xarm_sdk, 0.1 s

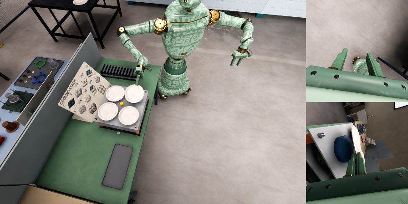R 505 -530 213, 88 -42 -21, 19 -10 98, 1. L 469 351 162, 24 -11 -96, -8 -99 9, 50. Base. Camera 1190 -544 1127, -48 10 -87, 23 97 -2
right.set_servo_cartesian([505.0, -530.0, 213.4, 102.3, -0.7, 64.4])
right.set_gripper_position(10)
left.set_servo_cartesian([468.5, 350.9, 161.7, 174.4, -14.4, -2.9])
left.set_gripper_position(389)
base.move(0.0, 0.0, 0.0)

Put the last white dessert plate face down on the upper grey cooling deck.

right.set_servo_cartesian([505.2, -530.6, 210.0, 102.2, 0.0, 64.4])
right.set_gripper_position(4)
left.set_servo_cartesian([468.6, 350.9, 161.6, 174.5, -14.3, -2.9])
